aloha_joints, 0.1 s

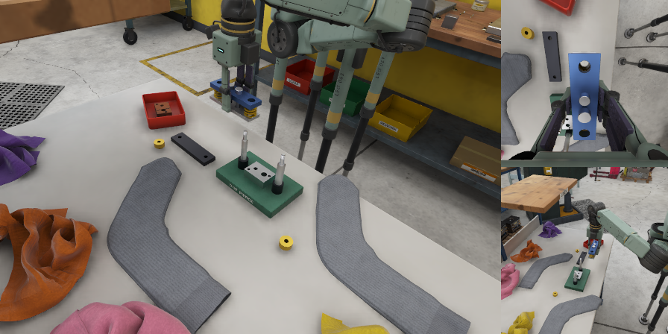R joints -90 109 66 117 61 101 51, 567 166 127, 0 0 -100, -100 -9 0, 34. Torso joints 539. Base. Camera 959 652 480, -52 -55 -66, -77 64 7
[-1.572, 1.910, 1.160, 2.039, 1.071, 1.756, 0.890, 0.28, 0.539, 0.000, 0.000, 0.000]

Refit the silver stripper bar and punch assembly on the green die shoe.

[-1.576, 1.926, 1.145, 1.879, 1.087, 1.837, 1.028, 0.20, 0.539, 0.000, 0.000, 0.000]
